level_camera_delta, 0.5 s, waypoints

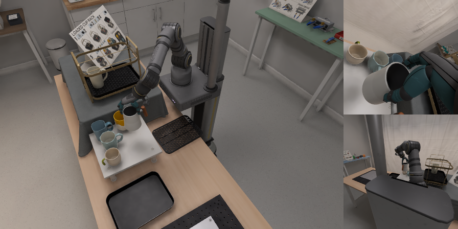R -199 744 691, 0 100 -1, -100 0 8, 65, tips 13 2 105, 17 79 106, 3 79 105. Base. Camera 1095, -1 74 67, 100 1 0

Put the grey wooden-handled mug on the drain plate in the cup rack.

R458344639501500500485t502541493i500472498m500485498 B500500500
